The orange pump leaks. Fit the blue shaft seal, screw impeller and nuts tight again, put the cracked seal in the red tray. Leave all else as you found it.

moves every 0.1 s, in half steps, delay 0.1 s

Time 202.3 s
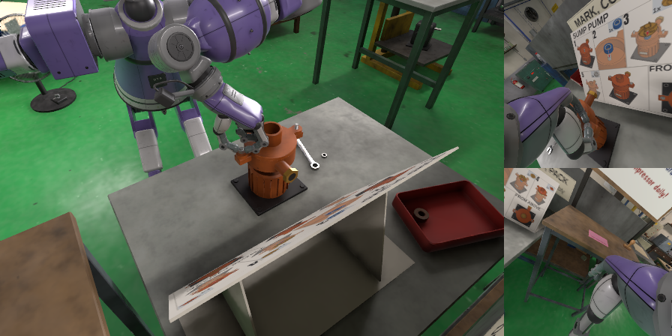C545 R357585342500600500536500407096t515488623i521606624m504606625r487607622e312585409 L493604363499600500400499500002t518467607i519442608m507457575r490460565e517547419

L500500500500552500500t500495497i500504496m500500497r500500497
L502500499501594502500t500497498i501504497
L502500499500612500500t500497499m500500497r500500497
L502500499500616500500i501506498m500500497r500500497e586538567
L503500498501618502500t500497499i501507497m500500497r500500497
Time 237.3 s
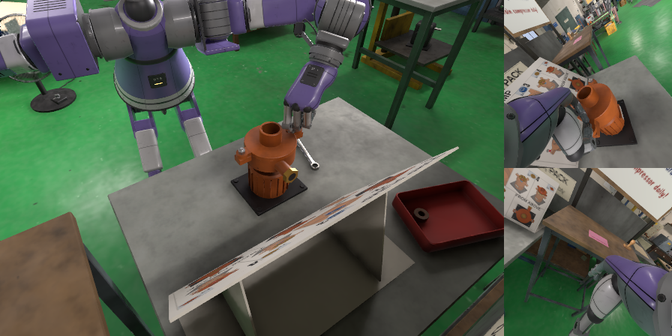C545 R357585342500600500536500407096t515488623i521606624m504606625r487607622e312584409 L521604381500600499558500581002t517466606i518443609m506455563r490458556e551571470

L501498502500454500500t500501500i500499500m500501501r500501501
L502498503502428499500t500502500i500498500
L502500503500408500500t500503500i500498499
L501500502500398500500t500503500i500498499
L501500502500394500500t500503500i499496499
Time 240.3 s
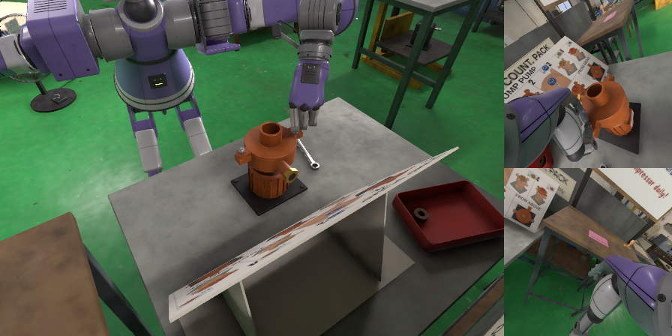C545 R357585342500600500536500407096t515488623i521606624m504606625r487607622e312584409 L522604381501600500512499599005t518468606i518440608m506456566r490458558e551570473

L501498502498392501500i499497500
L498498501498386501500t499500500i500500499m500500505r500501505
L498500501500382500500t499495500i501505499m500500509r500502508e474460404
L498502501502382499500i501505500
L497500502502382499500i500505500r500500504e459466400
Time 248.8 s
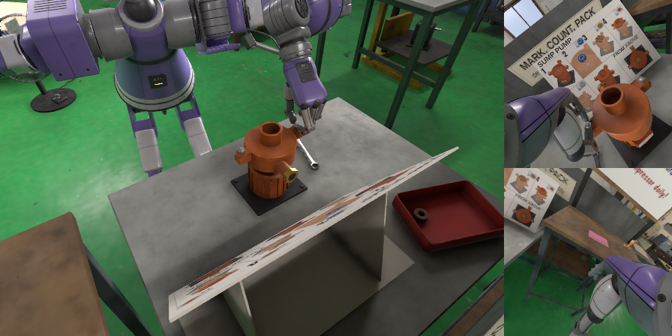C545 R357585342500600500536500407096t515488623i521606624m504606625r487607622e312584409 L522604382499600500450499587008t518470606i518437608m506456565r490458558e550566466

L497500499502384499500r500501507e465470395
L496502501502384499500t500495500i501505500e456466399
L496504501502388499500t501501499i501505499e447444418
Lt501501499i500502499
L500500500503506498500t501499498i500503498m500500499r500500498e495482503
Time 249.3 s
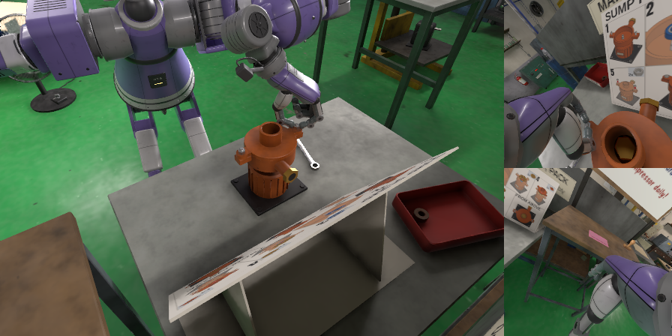C545 R357585342500600500536500407096t515488623i521606624m504606625r487607622e312584409 L521604382499600499400499497002t517466607i519442609m506456574r490460566e540556442

L501502502503562501500t501496498i501505497m500500497r500500497e519498543
L500500500501596502500t500494498i501506497
L502500499501612502500t500494498m500500497r500500497
L500502500500616500500i501507497m500500497r500500497e541554596
L500502500500616500500t500494497m500500497
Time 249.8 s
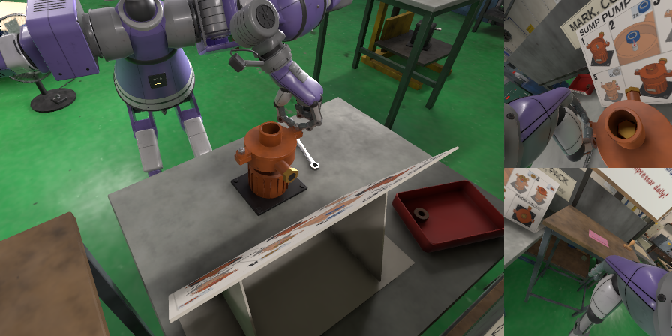C545 R357585342500600500536500407096t515488623i521606624m504606625r487607622e312584409 L522604381499600500414499551002t518467606i518443608m506456571r490460563e546558455

L502502499500616500500m500500497r500500497
L500502500500612500500
L500502500498608501500m500500497r500499497
L500502500499604503500
L500502500501602502500
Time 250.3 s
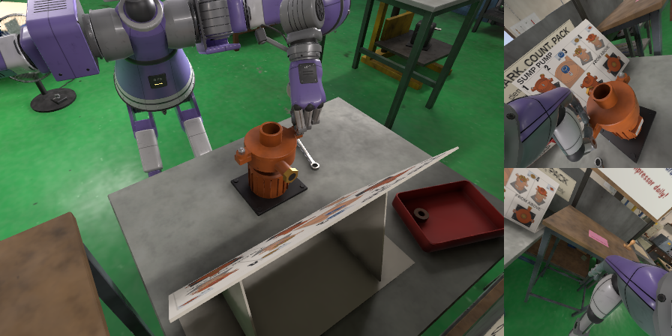C545 R357585342500600500536500407096t515488623i521606624m504606625r487607622e312584409 L521604381501600501501499600002t518466606i518442608m506456567r490460559e551569473

L499502498498588501500m500499498r500499498
L502502499498550501500
L502502499499516503500
Lm500499499r500499499
hold
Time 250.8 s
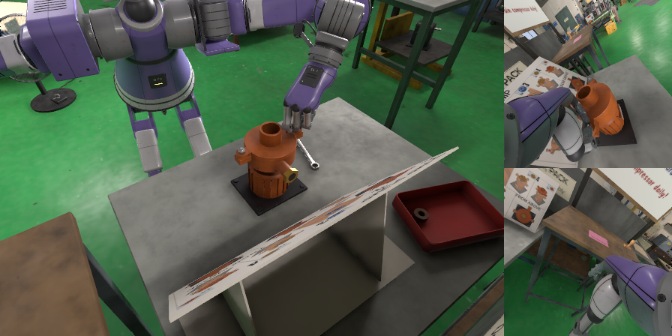C545 R357585342500600500536500407096t515488623i521606624m504606625r487607622e312584409 L521604381500600500558500582002t518466606i518442608m506455564r490458556e551571469

L502500499500494500500t500497498i501505497
L502500499500476500500t500499500i500501500m500501500
L503498501500454500500t500501500i500499500r500501501e499488520
L501500502500428500500t500502500i500498500
L499500503500410500500t500503500i500498499
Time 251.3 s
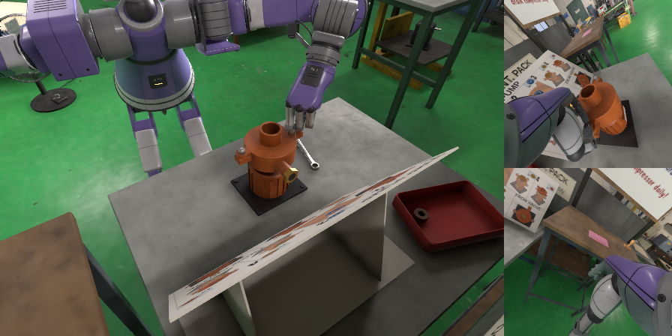C545 R357585342500600500536500407096t515488623i521606624m504606625r487607622e312584409 L522604381500600500542500591003t518466606i518442609m506455563r490457555e551570472

L501500504500398500500t500503501i500497500
L501500502500394500500t500503500i499496500
L500500500500390500500t500501500
L498498501500388500500t499498500i500501500m500501507r500501505
L498498501500386500500t499495500i501506499m500501511r500502510
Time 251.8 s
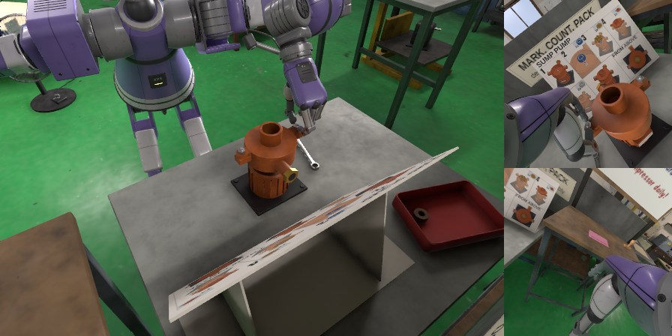C545 R357585342500600500536500407096t515488623i521606624m504606625r487607622e312584409 L522604381500600501452499588009t518471606i518437608m506456563r490458556e550566467

L498500501500382500500r500501509
L497502502502382499500t500496500i501505500e457464401
L496504501503386498500t500502500i500505500e446444413
L497502499503432498500t501500499i500501499e460450452
L499502498502498499500t501498498i500503498m500500498r500500498
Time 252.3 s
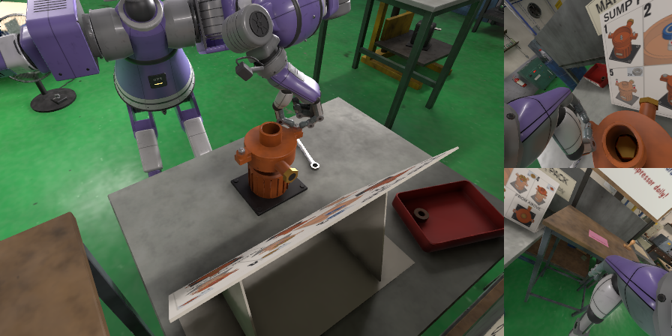C545 R357585342500600500536500407096t515488623i521606624m504606625r487607622e312584409 L521604382500600499400500499002t517467607i519443608m506457574r490460566e541557442

L500502500503556501500t501496498i501504497m500500497r500500497
L500500500501594502500t500495498i501505497m500500497e537516572
L502502499501610502500t500495498i501507497m500500497r500500497
L500502500500616500500m500500497r500500497e542550597
L502502499500620500500t500494498m500500497
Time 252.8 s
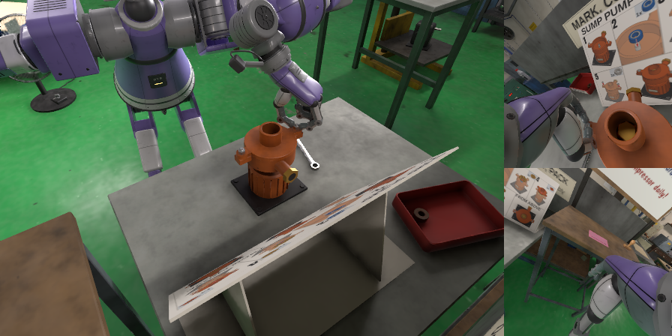C545 R357585342500600500536500407096t515488623i521606624m504606625r487607622e312584409 L521604381500600500412500548002t518466606i518443608m507457571r490460563e545557454

L502502499500618500500m500500497r500500497
L500502500500612500500
L500502500501606502500m500500497r500499497
L500502500501602502500
L500502500499600503500m500500497r500499498
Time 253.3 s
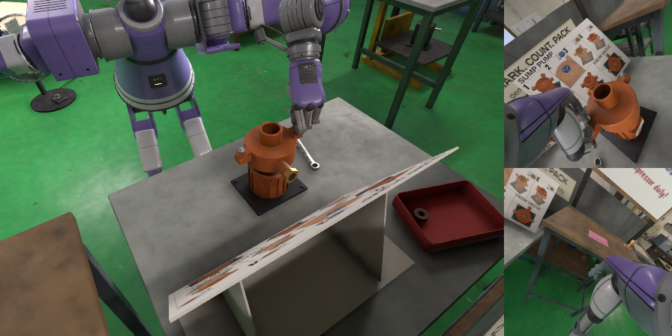C545 R357585342500600500536500407096t515488623i521606624m504606625r487607622e312584409 L521604381501600501500499600001t518466606i518442608m507456566r490459559e551569472

L499502498499586503500t500496498i501505498m500500499
L502500499498536501500t500499499i500502499m500500501r500500501
L502500499498476501500t500501500i500499500
L501500502501434502500t500502500i500498500e500492522
L502500503501410502500t500503500i500497500
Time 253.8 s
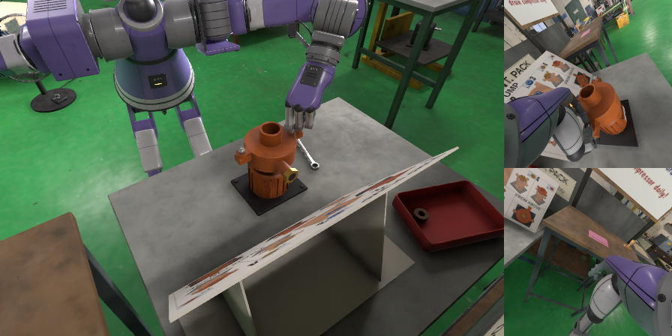C545 R357585342500600500536500407096t515488623i521606624m504606625r487607622e312584409 L521604381501600500544500590002t518466606i518442608m507457565r490458558e551571471

L502500503500400500500t500503500i500497500
L501500502500394500500t500503500i499496500
L498500501499392498500t500501500
L498500501499386498500t499499500i500500499m500500505r500501504
L498498501500384500500t499495500i501506499m500500509r500501508
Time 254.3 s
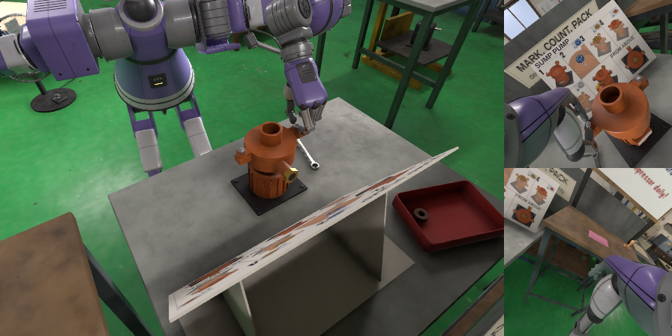C545 R357585342500600500536500407096t515488623i521606624m504606625r487607622e312584409 L522604382500600501454499589008t518470606i518437608m507456566r490458558e550567467

L498500501500382500500r500501507e465468395
L496502501502382499500t500495500e454452400
L496502501502384499500t501502500i499500500e445442412
L498502501503424498500t501500499i500502499m500500499e460458445
L500502500503490498500t501498498i501503498m500500497r500500498
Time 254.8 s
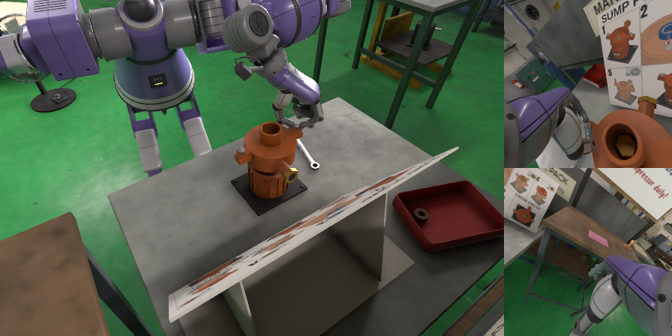C545 R357585342500600500536500407096t515488623i521606624m504606625r487607622e312584409 L521604382499600499400499501002t517467607i518442608m507457574r490460566e541556443

L503502501503550501500i501504498r500500497
L502500499501592502500t500496498i501505498m500500497e535514570
L502500499500612500500t500495498m500500497r500500497
L502502499500616500500i501506498m500500497r500500497
L502502499500620500500t500494497m500500497
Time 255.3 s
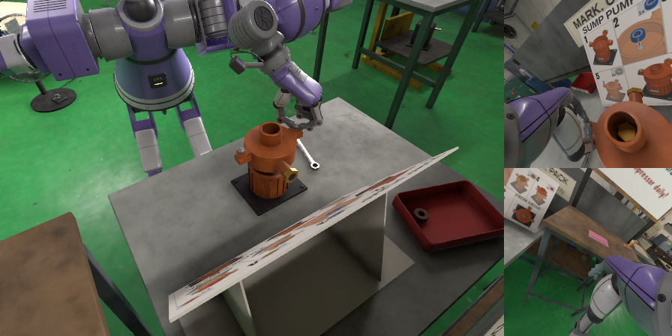C545 R357585342500600500536500407096t515488623i521606624m504606625r487607622e312584409 L521604381500600500411500546002t518466606i519442607m507456570r490460563e545557453

L502502499500618500500m500500497r500500497
L502502499500614500500m500500497
L499502498501606502500m500500497r500499497
L499502498499602503500
L499502498499602503500t500495498i501507497m500499498r500499498
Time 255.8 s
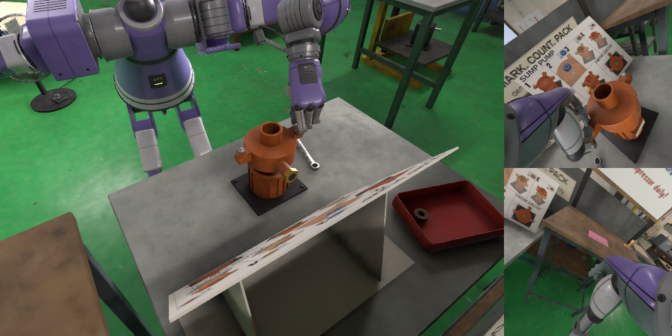C545 R357585342500600500536500407096t515488623i521606624m504606625r487607622e312584409 L521604381501600501497499600001t518466606i519442608m507456566r490459558e551568472

L499502498498592501500t500496498i501505497e499504481
L502500499498540501500t500499499i500502499m500500501r500500501
L502498499498482501500t500501500i500499500
L501500502500436500500t500502500i500498500
L502500503500410500500t500503500i500498500
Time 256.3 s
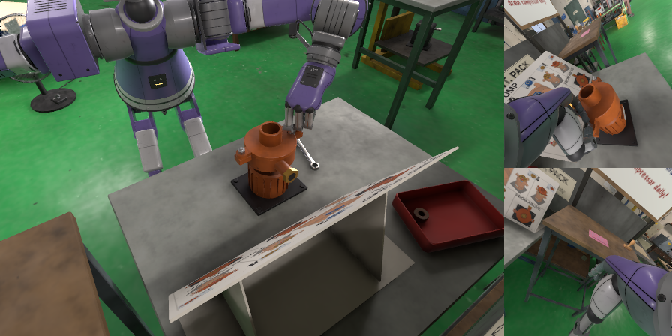C545 R357585342500600500536500407096t515488623i521606624m504606625r487607622e312584409 L521604381500600500545500589002t518466606i519442608m507456565r490459558e551570472

L501500502500398500500t500503500i500497500
L500498500498394501500t500503500i500497500
L498498501498392501500t500501500i500497500
L499500503500388500500i499497500m500501503r500501503
L498500501502386499500t499495501i500505500m499500509r500501508
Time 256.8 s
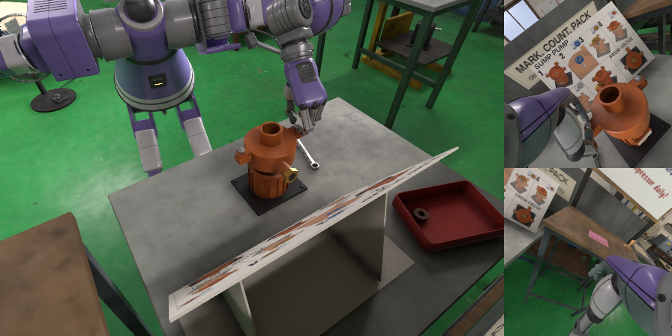C545 R357585342500600500536500407096t515488623i521606624m504606625r487607622e312584409 L522604381499600500455500589008t518470606i519437608m507456565r490459558e550566468

L498500501502382499500i500505500e464462394
L497500499502384499500i500505500e457458401
L496502501502382499500t500502500i500505500e446444409
L497504502502408499500i500505500e450444437
L498500501503456498500t500501499i500502499
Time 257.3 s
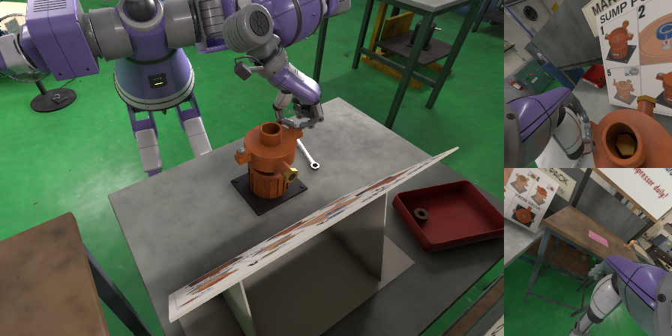C545 R357585342500600500536500407096t515488623i521606624m504606625r487607622e312584409 L521604382499600499400499503003t517467607i518441608m506456574r490460566e541556443

Lt501497498i501503497m500500498r500500499
Lt500494497i501505496m500500497r500500497
Lt501495498
Lt500495498i501507497m500500497r500500497
L500502500500504500500m500500497r500500497
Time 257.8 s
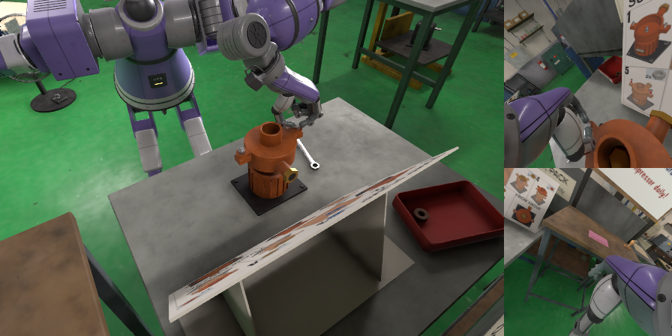C545 R357585342500600500536500407096t515488623i521606624m504606625r487607622e312584409 L521604382500600500401500483002t518466605i518442608m506456572r490460564e537552440

L500502500500520500500m500500497
L502502499500540500500m500500497r500500497
L502502499501572502500
L503502498501602502500m500500497r500499497e542520583
L501502497499618503500e548548596
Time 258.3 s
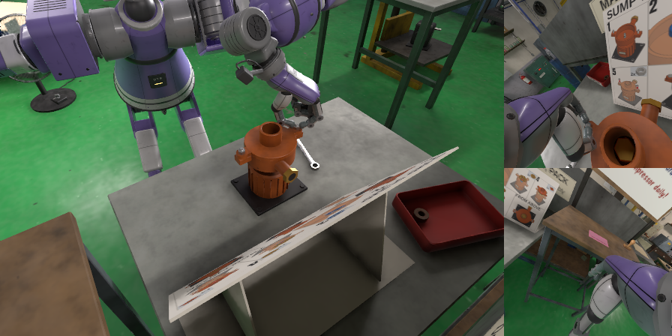C545 R357585342500600500536500407096t515488623i521606624m504606625r487607622e312584409 L521604382500600500401500514001t518466606i518442608m506456567r490460560e541553446

L501502497498620501500i502508496m500500497r500499498e546574597
L502502499500618500500
L502502499499616498500m500499498r500499498
L499502498498612501500
L499502498498606501500
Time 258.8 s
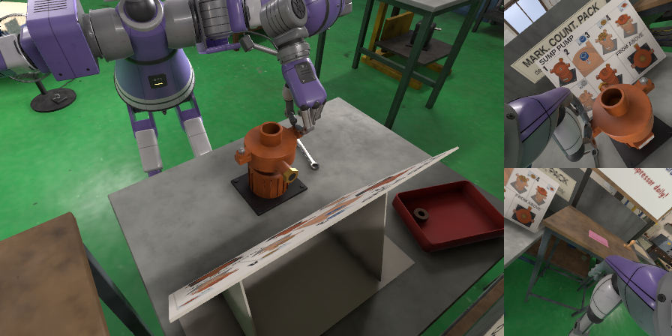C545 R357585342500600500536500407096t515488623i521606624m504606625r487607622e312584409 L522604381500600501465499594001t518466606i519442609m506456564r490458557e551567469

L499502498498604501500e501512509
L499502498500602500500
L499502498498574501500t500498499i500504498
L500500500498516501500t500499500i500501500
L500500500500462500500t500501500i500499500
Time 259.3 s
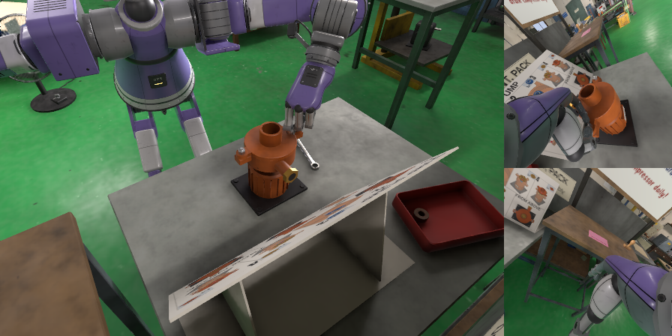C545 R357585342500600500536500407096t515488623i521606624m504606625r487607622e312584409 L521604381500600500551500586002t518466606i519442609m506455563r490458556e551571471

L501500502500424500500t500502500i500498500
L502500503500404500500t500503501i500497500e498484511
L502500503500396500500t500503500i500497500
L501500502500394500500t500503500i500496500e496484462
L500500500500390500500t500501499
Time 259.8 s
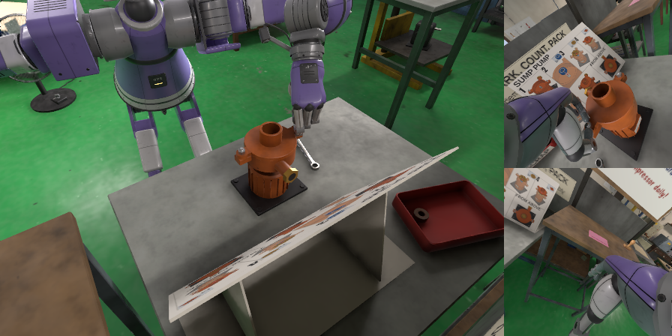C545 R357585342500600500536500407096t515488623i521606624m504606625r487607622e312584409 L522604381500600501487499599006t518469606i519439609m506455563r490458556e551568472

L498498501500386500500t500498501i499504499m500501511r500502510
L498498501499384498500t500495501i499506499
L498500501502382499500i500506499e463466395
L497502502502384499500t500496500i501506500r500500503e455458405
L497504502502390499500t500500499i500501499e448446419
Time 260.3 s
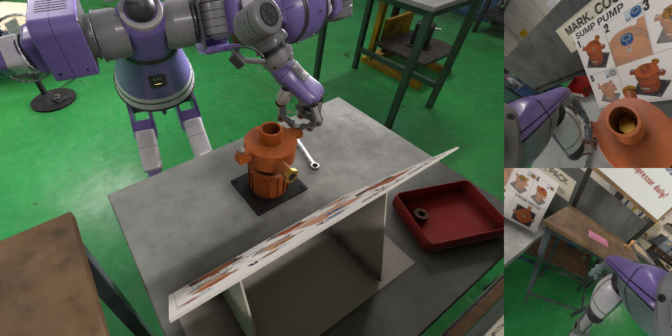C545 R357585342500600500536500407096t515488623i521606624m504606625r487607622e312584409 L522604382499600499407499537003t517467607i518442608m506457573r490460565e546562450

L498504501503444498500t501498498i500503498m500500499r500500499
L500502500502508499500t501498498m500500497r500500497e496484505
L502502499501564502500t501496498i501505497e523502548
L502500499501598502500t501496498i501506497m500500497r500500497
L502502499502614499500t500495498m500500497r500500497
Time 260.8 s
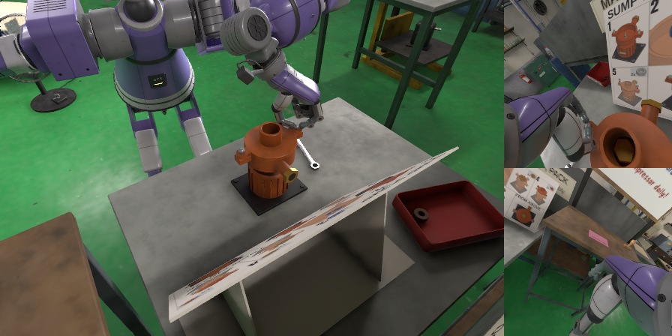C545 R357585342500600500536500407096t515488623i521606624m504606625r487607622e312584409 L521604382500600500401500513002t518466606i518442608m506456572r490460563e541555445

L501502497500620500500t500494498i501507497m500500497e543556599
L502502499500616500500m500500497r500500497
L502502499500614500500m500500497r500499497
L500502500500610500500
L499502498499604503500m500500497r500499498
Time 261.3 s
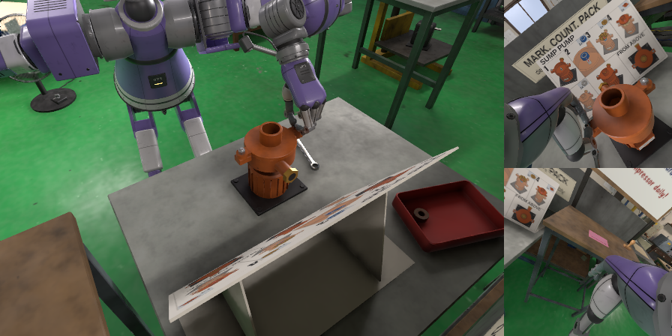C545 R357585342500600500536500407096t515488623i521606624m504606625r487607622e312584409 L522604381501600501465499593002t518466606i518443608m506456567r490459559e551567469

L499502498499600503500
L499502498498602501500m500499497r500499498
L499502498498578501500t500497498i501505498m500500499r500499499
L500500500499524503500t500499500i500501500m500500501r500500501e498494494
L501498502501466502500t500501500i500499500
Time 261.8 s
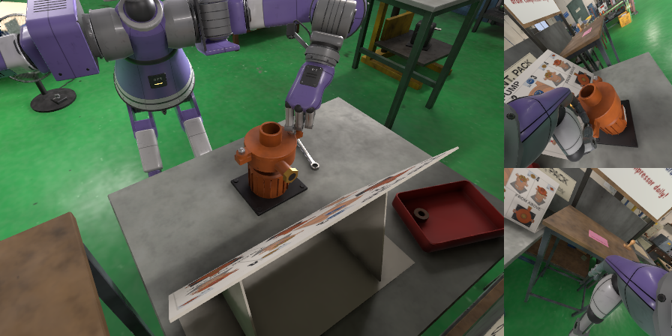C545 R357585342500600500536500407096t515488623i521606624m504606625r487607622e312584409 L521604381501600500546500589002t518466607i518443608m506456564r490458556e551572471

L502500503502426499500t500502500i500498500
L502502503500406500500t500503500i500497499m500500501
L501500502498398501500t500503500i500497500
L501498502500394500500t500503500i499496500
L500498500500390500500
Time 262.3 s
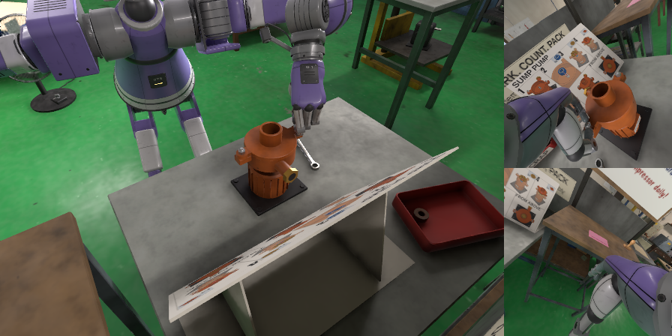C545 R357585342500600500536500407096t515488623i521606624m504606625r487607622e312584409 L522604381500600501499499600005t518468606i518440608m506456565r490458558e551569472

L498498501500384500500t499498500i500502499m500500509r500502508
L498500501500384500500t500495500i501506499
L498500501502386499500e464468397
L496502501503384498500t500496500i501505500e451446403
L496504501503386498500t500502500i500505501e442430418
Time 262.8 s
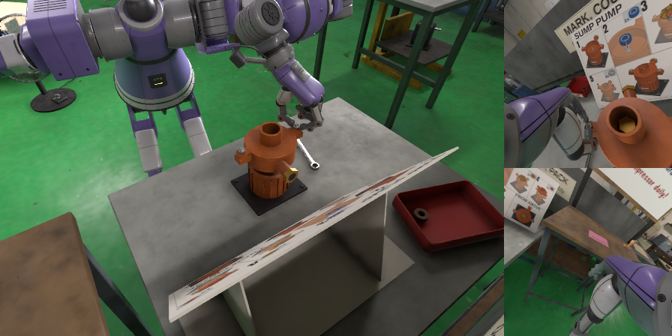C545 R357585342500600500536500407096t515488623i521606624m504606625r487607622e312584409 L522604382499600499408499539003t517467607i518441608m506456574r490460565e546562451

L497502502502422499500t500501499i500501500e455448448
L498500501502466499500t500498498i500503498m500500498r500499499
Lt501496498m500500497r500500497
Lt501495498i501505497
Lt500495498i501506497m500500497r500500497
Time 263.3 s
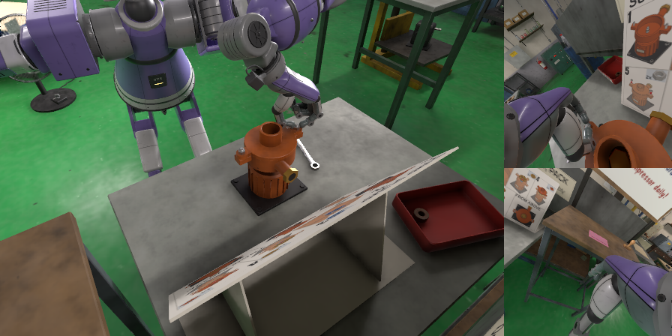C545 R357585342500600500536500407096t515488623i521606624m504606625r487607622e312584409 L521604382500600499401500483002t518467606i518443608m506456573r490460565e537552440

Lt500495498i501507496m500500497r500500497
L500502500500514500500t500494498i501508496m500500497
L500502500500546500500i502509495m500500497r500499498
L502502499501574502500t500493497
L502502499501586502500t500492496i502510494e533514567
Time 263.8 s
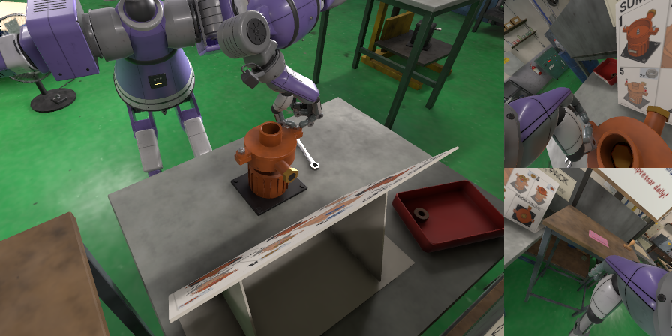C545 R357585342500600500536500407096t515488623i521606624m504606625r487607622e312584409 L521604382500600500400500498002t518466606i518442608m506456568r490460560e539552443

L502502499500586500500r500499499
L501502497500588500500e537544572
L501502497500586500500t500490495i503512493m500500499e535564566
L502502499500584500500
L499504498500586500500
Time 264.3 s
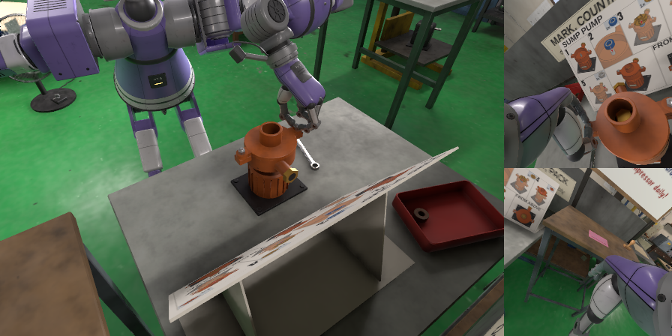C545 R357585342500600500536500407096t515488623i521606624m504606625r487607622e312584409 L522604381500600501429500570002t518466606i520443608m506456567r490458559e548562460

L502502499500584500500t500487493i495511493m500500499r500500499
L506502498498572501500t502486493i495509495
L509500499497538502500
L512500497498510501500t501487493i499509495m500500499r500499499
Lt500487493i501511493
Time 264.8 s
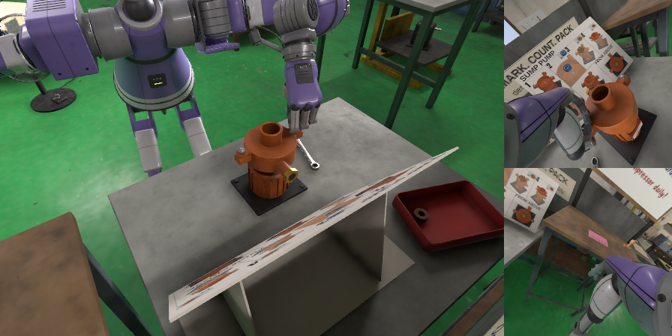C545 R356585342500600500536500407096t515488623i521606624m504606625r487607622e312584409 L520604381500600500487500599000t519462605i521449606m507456565r490458558e551569472

Lt500487493i502511494m500499499
L517500500i502510494
Lt499495498i500502498m500500502r500501502
Lt498504501i498490501m500502505r500502506
Lt498510502i498485502m500501508r500503507
Li497483503r500502507
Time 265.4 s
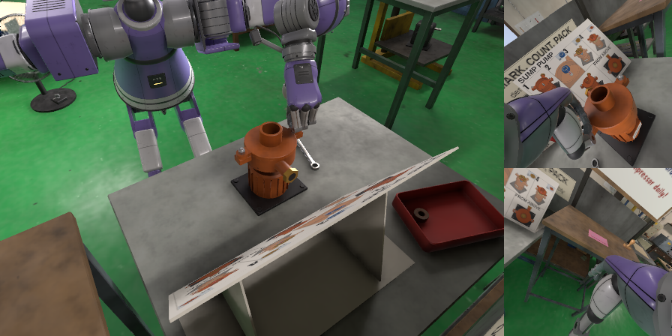C545 R356585342500600500536500407096t515488623i521606624m504606625r487607622e312584409 L519604381500600500488500599000t519461605i520450605m507456566r490458560e551569472

Lt496510502i498486503m500500505
Lt498505500i499494501
Lt499501500i500501500
Lt500499499
hold
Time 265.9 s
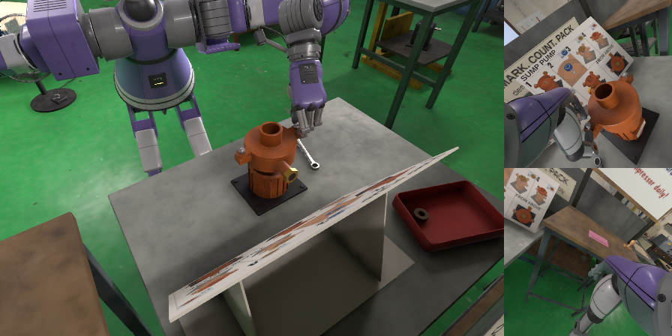C545 R357585342500600500536500407096t515488623i521606624m504606625r487607622e312584409 L522604381500600500486500599012t517472607i517432608m507457574r490460566e551569472

hold
hold
hold
L513492513500492500500t500505500i500495499
L528482527500482500500t499511501i499490500
L541474540500472500500t498514504i498485504
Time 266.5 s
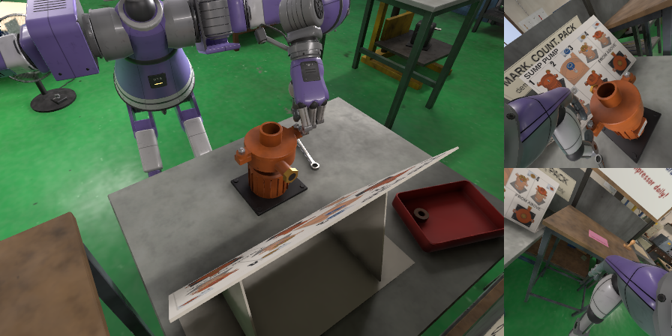C545 R357585342500600500536500407096t515488623i521606624m504606625r487607622e312584409 L524603383500600500482500598013t517473606i517432608m507457574r490460566e551569473

L551470547500464500500t497517512i498483513
L557466553500460500500t499515515i499487516
L563464557502456499500t500512514
L565460560502456499500t501506507i500496505
L564462558503458501500t501502503
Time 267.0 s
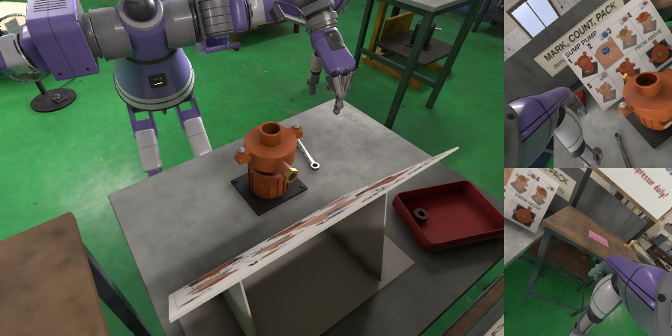C545 R357585342500600500536500407096t515488623i521606624m504606625r487607622e312584409 L539594397500600499449501586046t515496623i515412624m507457574r490460566e551571484

L557466553501460502500
L549470544500464500500t501501500
L537478533502474499500t499501499
L527484523502482499500
L516492513502490499500t499500500
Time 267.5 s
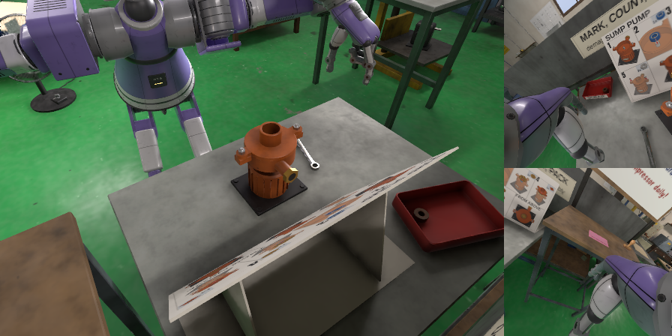C545 R357585342500600500536500407096t515488623i521606624m504606625r487607622e312584409 L552586409500600500425500566048t516497624i515410625m507457574r490460566e550572490

hold
hold
hold
hold
hold
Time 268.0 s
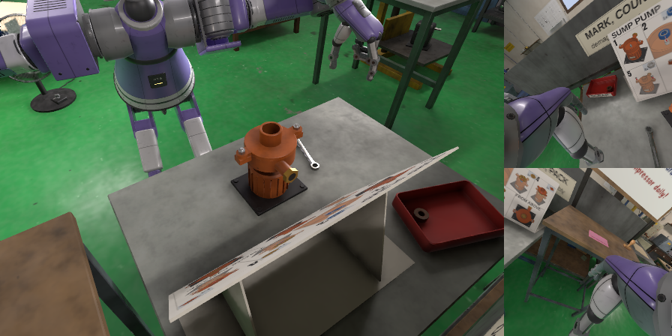C545 R357585342500600500536500407096t515488623i521606624m504606625r487607622e312584409 L553586410500600500423500564048t515497624i515410625m507457574r490460566e550572491

hold
hold
hold
hold
hold
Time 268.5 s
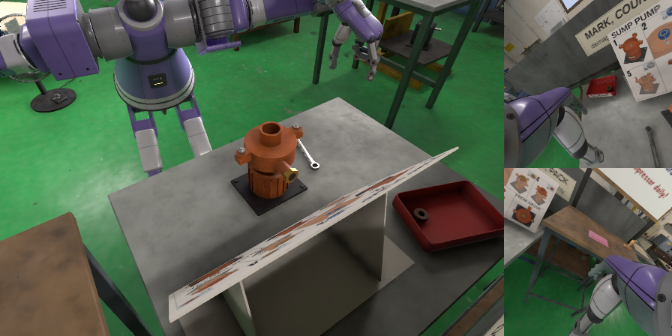C545 R357585342500600500536500407096t515488623i521606624m504606625r487607622e312584409 L553586410500600500423500564048t515497624i515410625m507457574r490460566e550572491

done
